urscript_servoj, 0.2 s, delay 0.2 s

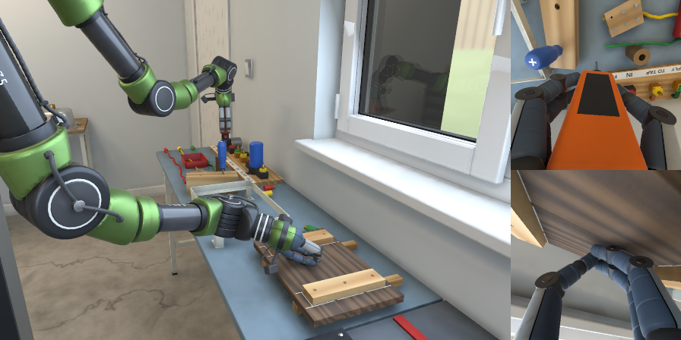R joints -39 9 63 -84 -55 -35, 603 34 58, 73 21 -65, -56 74 -38, 0, tips 0 -6 144, 12 3 144, -12 5 145. L joints 49 32 75 -25 -75 -140, 466 724 229, 2 1 -100, 3 100 1, 35, tips 0 27 144, 12 -26 146, -12 -25 146. Torso joints 702. Base. Camera 344 -666 511, 16 94 -31, 99 -17 0
servoj([-0.6798, 0.1606, 1.0927, -1.4708, -0.9674, -0.6147]) # right
rq_move(255) # right
set_thumb([0.000, -0.006, 0.144]) # right
set_index([0.012, 0.003, 0.144]) # right
set_middle([-0.012, 0.005, 0.145]) # right
servoj([0.8479, 0.5668, 1.3051, -0.4329, -1.3065, -2.4512]) # left
rq_move(184) # left
set_thumb([0.000, 0.027, 0.144]) # left
set_index([0.012, -0.026, 0.146]) # left
set_middle([-0.012, -0.025, 0.146]) # left
set_torso([0.702])
set_base([0.000, 0.000, 0.0000])

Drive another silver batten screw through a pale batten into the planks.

servoj([-0.6776, 0.1630, 1.0818, -1.4745, -0.9647, -0.6065]) # right
set_thumb([0.000, -0.005, 0.143]) # right
set_index([0.012, 0.006, 0.146]) # right
set_middle([-0.012, 0.004, 0.146]) # right
servoj([0.9705, 0.5770, 1.1811, -0.4486, -1.2115, -2.4193]) # left
rq_move(214) # left
set_thumb([0.000, -0.008, 0.128]) # left
set_index([0.012, 0.003, 0.136]) # left
set_middle([-0.012, 0.002, 0.136]) # left
set_base([0.000, 0.000, -0.0002])
